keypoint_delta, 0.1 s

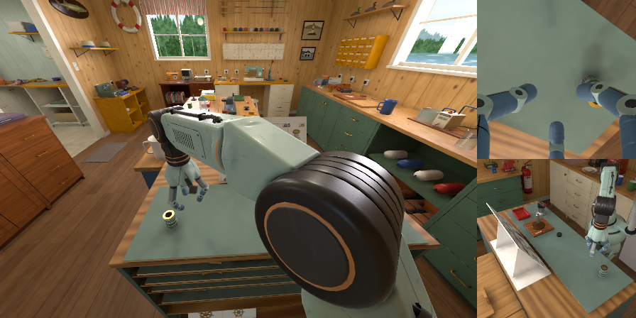R -160 392 348, -1 100 1, -100 -1 -6, 49, tips 0 -32 146, 28 16 147, -28 17 147. Base. Head -2 34. Camera 523, 0 57 82, 100 0 0

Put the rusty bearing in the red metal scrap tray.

R549493510507499500498500500t500500500i500500500m500500500 B500500500
